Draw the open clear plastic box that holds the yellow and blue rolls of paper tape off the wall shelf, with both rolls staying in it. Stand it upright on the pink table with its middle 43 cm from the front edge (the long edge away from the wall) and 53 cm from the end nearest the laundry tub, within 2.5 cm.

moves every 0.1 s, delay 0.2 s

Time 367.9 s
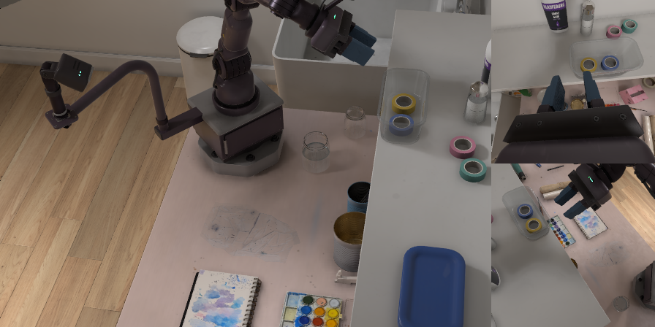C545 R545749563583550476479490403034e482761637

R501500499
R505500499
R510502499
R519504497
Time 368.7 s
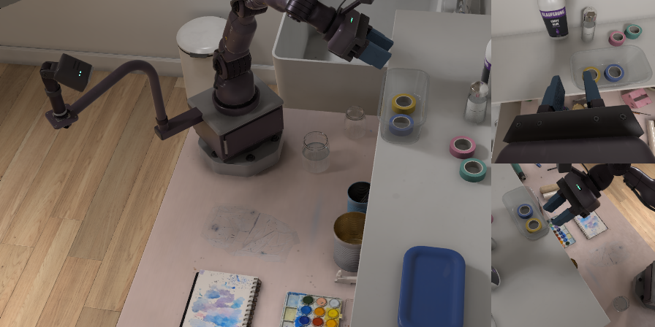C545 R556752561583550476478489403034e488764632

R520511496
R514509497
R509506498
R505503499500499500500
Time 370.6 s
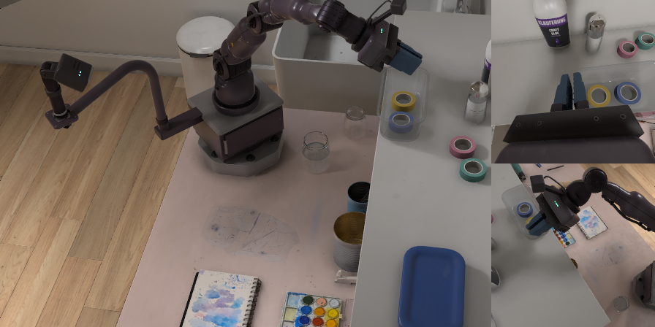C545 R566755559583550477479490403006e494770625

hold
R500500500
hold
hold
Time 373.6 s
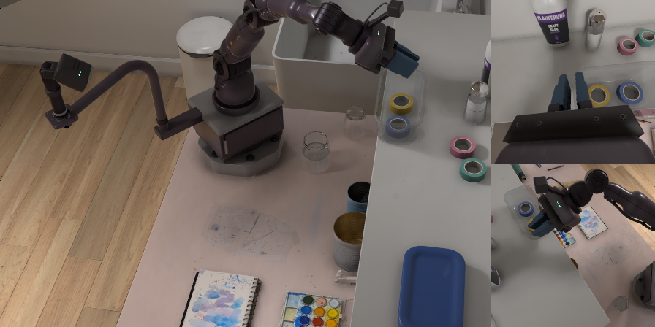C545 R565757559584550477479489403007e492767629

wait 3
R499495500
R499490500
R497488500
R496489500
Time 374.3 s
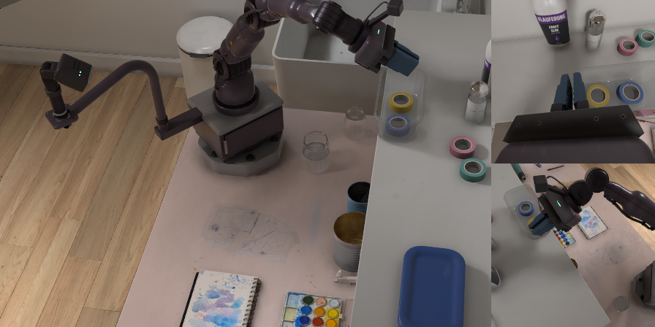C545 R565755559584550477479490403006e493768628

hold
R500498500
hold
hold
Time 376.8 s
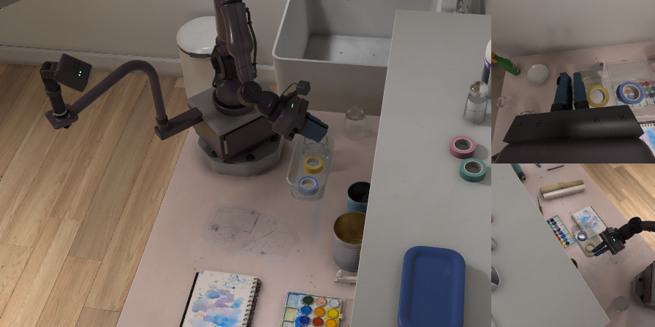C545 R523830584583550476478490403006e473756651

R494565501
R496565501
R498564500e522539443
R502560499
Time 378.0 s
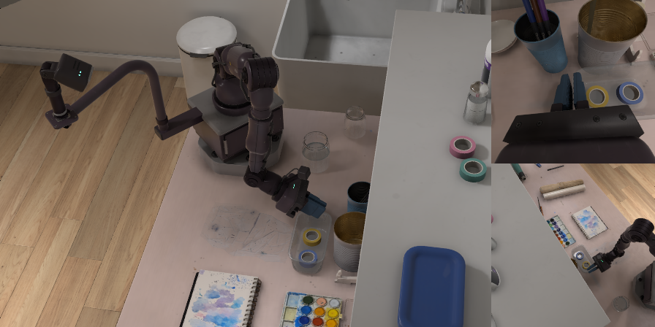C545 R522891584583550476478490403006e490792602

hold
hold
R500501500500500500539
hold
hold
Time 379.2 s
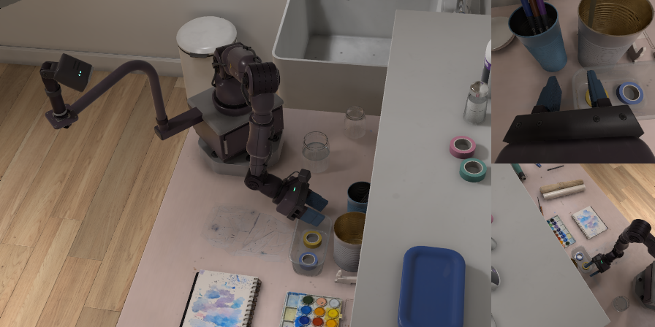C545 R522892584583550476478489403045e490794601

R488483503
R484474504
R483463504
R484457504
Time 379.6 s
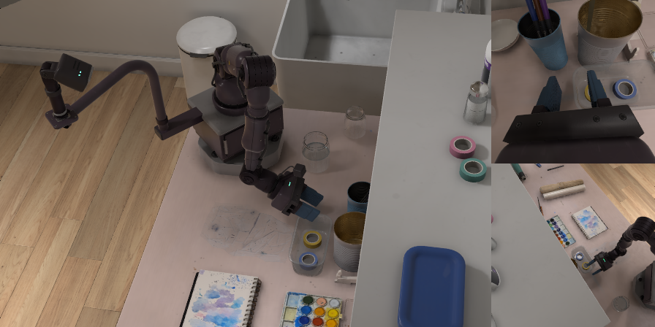C545 R517885586583550476478489403045e487787605

R487459503
R491465502
R494476501
R496486501
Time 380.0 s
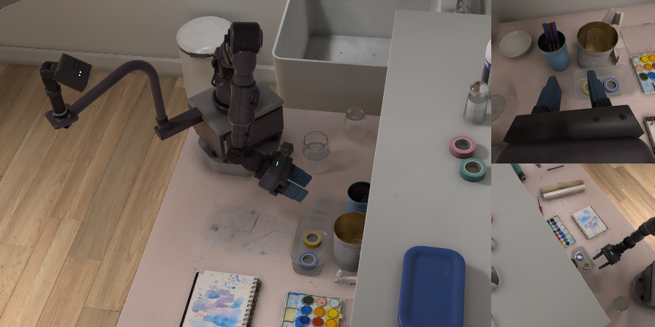C545 R512868587583550476478489403045e481772618

R498493501
hold
hold
hold
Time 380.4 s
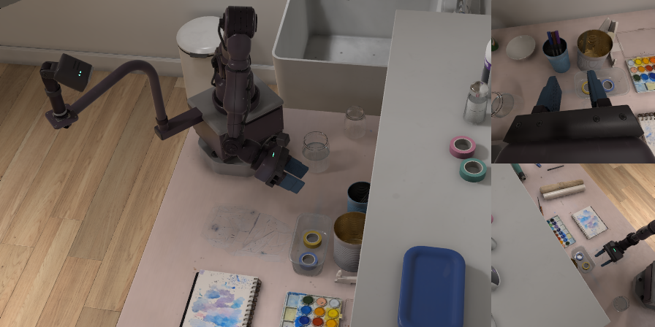C545 R510864588583550476478489403045e480769621

hold
hold
hold
hold
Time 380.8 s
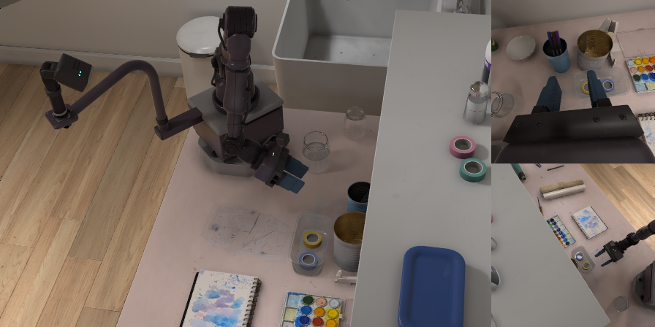C545 R511864588583550476478489403045e480769621

hold
hold
hold
hold
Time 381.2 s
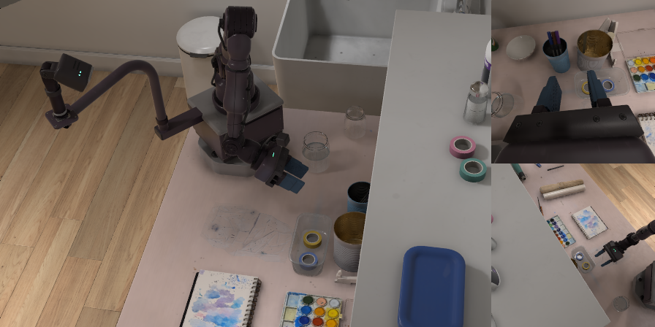C545 R511864588583550476478489403045e480769621

done
